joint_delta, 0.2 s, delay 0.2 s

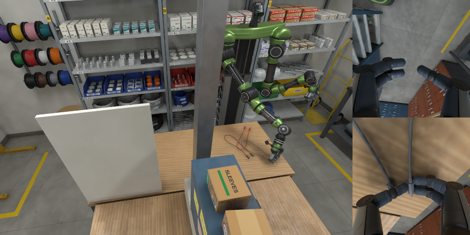R joints -23 50 29 -40 -70 -84, 727 -9 0, 10 8 -99, -52 85 2, 8, tips 0 -14 128, 12 12 130, -12 11 131. L joints 50 -4 137 -23 -96 -135, 303 522 152, 22 4 -97, -17 98 0, 22, tips 0 20 130, 12 -19 131, -12 -19 130. Torso joints 679. Base. Camera 1506 -785 1113, -78 9 -63, 14 99 -3

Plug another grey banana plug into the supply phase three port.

R500500491501506504492t500510494i500493497m500492495 L499501500499499500500t500500500i500499499m500499500 B500500500
